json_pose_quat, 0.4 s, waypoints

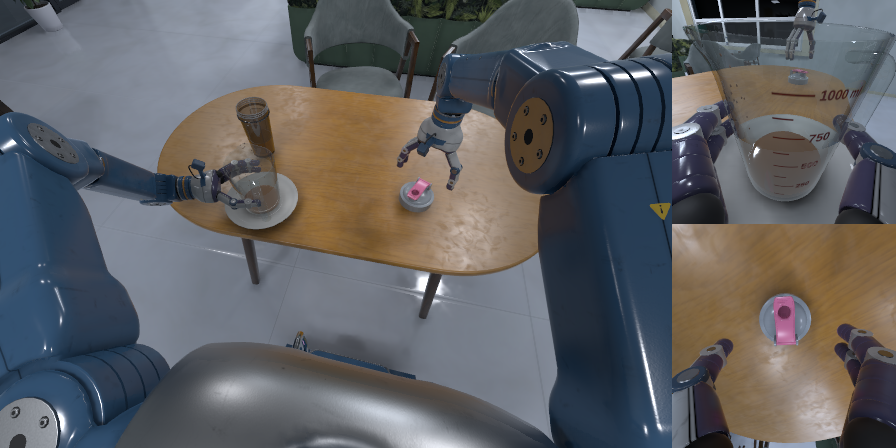R 658 -96 111, 0 0 -100, 45 89 0, 116, tips 0 -67 145, 12 66 146, -12 66 146. L 560 326 75, 38 -92 -9, -93 -38 0, 108, tips 0 64 145, 12 -62 146, -12 -60 146. Camera 145 15 605, 53 12 -84, 22 -98 0
{"right": {"position": [0.658, -0.096, 0.111], "rotation": [0.002, -0.229, -0.973, 0.002], "gripper": 0.116, "thumb": [0.000, -0.067, 0.145], "index": [0.012, 0.066, 0.146], "middle": [-0.012, 0.066, 0.146]}, "left": {"position": [0.560, 0.326, 0.075], "rotation": [0.375, 0.614, -0.412, 0.559], "gripper": 0.108, "thumb": [0.000, 0.064, 0.145], "index": [0.012, -0.062, 0.146], "middle": [-0.012, -0.060, 0.146]}}

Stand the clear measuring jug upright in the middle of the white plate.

{"right": {"position": [0.659, -0.096, 0.111], "gripper": 0.115}, "left": {"position": [0.559, 0.326, 0.074], "gripper": 0.126, "thumb": [0.000, 0.074, 0.145], "index": [0.012, -0.074, 0.146], "middle": [-0.012, -0.072, 0.146]}}
